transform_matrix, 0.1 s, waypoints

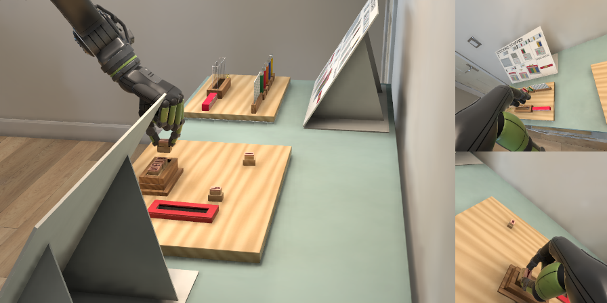R 363 -374 91, 3 -2 -100, 84 -54 4, 6, tips 15 32 124, 16 59 126, 6 45 63, -10 42 56, -22 42 51. L 425 -37 312, 0 0 -100, -100 0 0, 96, tips 15 12 123, 21 -106 124, 4 -106 125, -13 -107 122, -28 -104 102. Base. Camera 1 -1629 530, 34 88 -34, 93 -36 0
right matrix: 0.539 0.842 0.034 0.363 0.842 -0.538 -0.022 -0.374 0.000 0.040 -0.999 0.091; gripper: 0.006; thumb: 0.015 0.032 0.124; index: 0.016 0.059 0.126; middle: 0.006 0.045 0.063; ring: -0.010 0.042 0.056; little: -0.022 0.042 0.051
left matrix: 0.002 -1.000 -0.002 0.425 -1.000 -0.002 0.001 -0.037 -0.001 0.002 -1.000 0.312; gripper: 0.096; thumb: 0.015 0.012 0.123; index: 0.021 -0.106 0.124; middle: 0.004 -0.106 0.125; ring: -0.013 -0.107 0.122; little: -0.028 -0.104 0.102
base: 0.000 0.000 0.000

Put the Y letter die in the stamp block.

right matrix: 0.539 0.842 0.033 0.360 0.842 -0.539 -0.021 -0.376 0.000 0.039 -0.999 0.088; gripper: 0.000; thumb: 0.016 0.043 0.120; index: 0.018 0.048 0.122; ring: -0.010 0.042 0.057
left matrix: 0.002 -1.000 -0.001 0.425 -1.000 -0.002 0.001 -0.037 -0.001 0.001 -1.000 0.312
